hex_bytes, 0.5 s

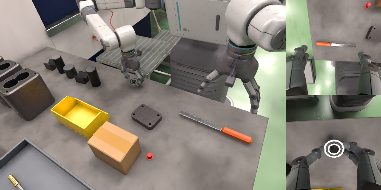R -108 584 701, 0 100 0, 84 0 -54, 42, tips 0 -30 145, 12 29 146, -12 29 146. L 196 400 371, 0 100 0, -84 0 54, 126, tips 0 75 145, 12 -74 147, -12 -74 147. Camera 612, -8 70 71, 99 11 0

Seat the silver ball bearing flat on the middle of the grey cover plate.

7F87FC6AB8077F7800C86800800800800800800800800800800800800800800800000800800800800800800800800800
